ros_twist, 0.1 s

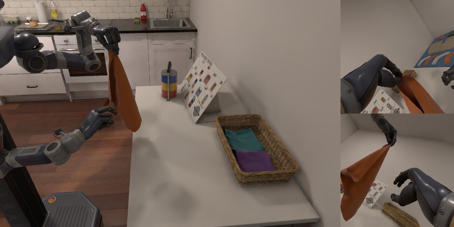R 459 -62 1063, 73 59 -35, 28 21 94, 28, tips 15 25 124, 24 69 125, 6 69 125, -10 41 66, -21 39 60. L 479 95 1283, 46 -41 -79, -58 53 -62, 0, tips 15 -36 126, 22 -49 125, 8 -48 126, -10 -43 56, -22 -42 51. Base. Camera 635 -859 1604, 6 83 -55, 100 -7 0

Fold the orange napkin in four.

right_twist: {linear: {x: -0.041, y: -0.004, z: -0.021}, angular: {x: -0.11, y: 0.19, z: -0.30}}
right_gripper: {position: 0.038}
right_thumb: {thumb_x: 0.000, thumb_y: -0.026, thumb_z: 0.000}
right_index: {index_x: 0.000, index_y: 0.024, index_z: 0.000}
right_middle: {middle_x: 0.000, middle_y: 0.024, middle_z: 0.000}
right_ring: {ring_x: 0.000, ring_y: 0.000, ring_z: 0.000}
right_little: {little_x: 0.000, little_y: 0.000, little_z: 0.000}
left_twist: {linear: {x: 0.000, y: 0.000, z: 0.000}, angular: {x: 0.00, y: 0.00, z: 0.00}}
left_gripper: {position: 0.000}
left_thumb: {thumb_x: 0.000, thumb_y: 0.000, thumb_z: 0.000}
left_index: {index_x: 0.000, index_y: 0.000, index_z: 0.000}
left_middle: {middle_x: 0.000, middle_y: 0.000, middle_z: 0.000}
left_ring: {ring_x: 0.000, ring_y: 0.000, ring_z: 0.000}
left_little: {little_x: 0.000, little_y: 0.000, little_z: 0.000}
cmd_vel: {linear: {x: 0.000, y: 0.000}, angular: {z: 0.00}}
